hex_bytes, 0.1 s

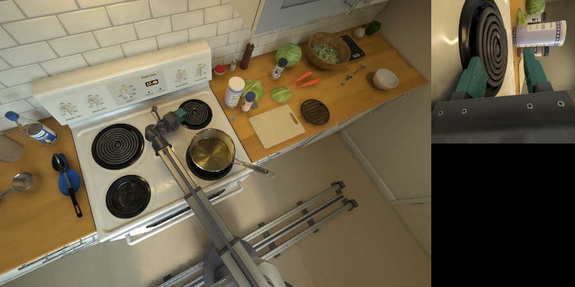R -80 893 509, 67 23 71, 18 -97 16, 53. Base. Camera 937, 10 92 37, 99 -11 0

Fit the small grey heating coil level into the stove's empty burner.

7ED7F47D08008008006EB800800800
